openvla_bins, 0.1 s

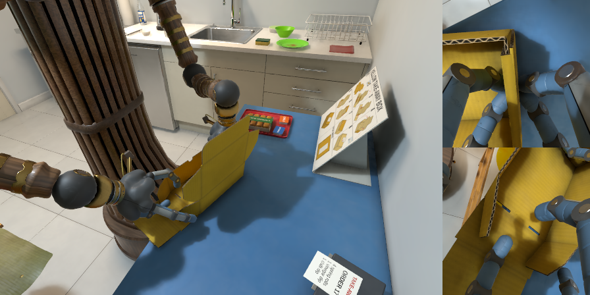R -162 154 740, 52 23 82, 70 42 -57, 195, tips 0 -111 178, 45 0 179, 0 109 179, -19 -1 179. L 25 56 904, 3 78 62, 1 -62 78, 10, tips 0 14 171, 16 -4 170, 3 -15 169, -12 4 169. Base. Camera 1408, -3 -78 -62

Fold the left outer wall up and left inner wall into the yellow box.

129 128 127 127 127 127 255 128 128 128 128 128 128 128 128 128 128 128 128 128 128 128 128 128 127 0 128 130 130 133 125 131 129 125 130 124 130 131 128 128 128
